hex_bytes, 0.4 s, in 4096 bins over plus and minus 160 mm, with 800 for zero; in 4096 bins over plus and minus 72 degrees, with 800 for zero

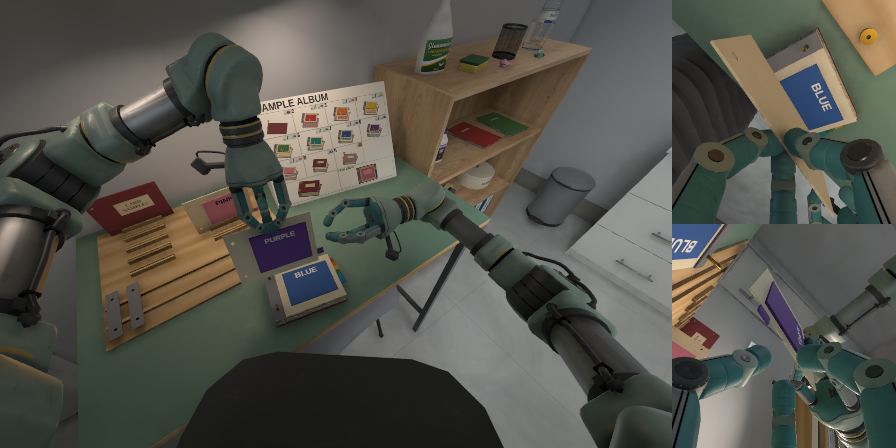R -7 407 363, -93 0 -38, 10 -97 -24, 22, tips 0 -19 146, 17 9 147, -16 9 146. L -121 349 326, 10 97 -24, -37 26 89, 0, tips 0 9 146, 5 -4 146, -5 -4 146. Base. Camera 559, 0 73 68, 100 0 0

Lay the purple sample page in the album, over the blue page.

7F880B97F809811806D93800800800800800800800800800800800800800800800DC48007FE7F3800800800800800800800800800
